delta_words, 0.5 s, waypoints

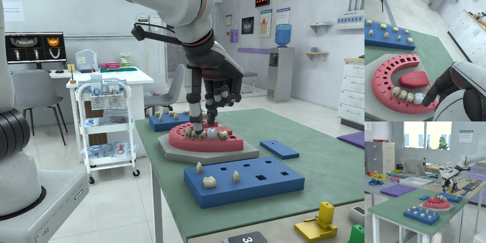R 51 188 627, 0 100 0, 50 0 87, 27, tips 21 33 177, 22 100 178, 9 62 105, -14 57 94, -31 56 84. Base. Camera 301, -1 28 96, 100 2 0

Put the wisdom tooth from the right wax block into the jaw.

R left 1 down 12 near 136 cw 39 open 1t500501500i500500500m500500500r500500500l500500500 B500500500
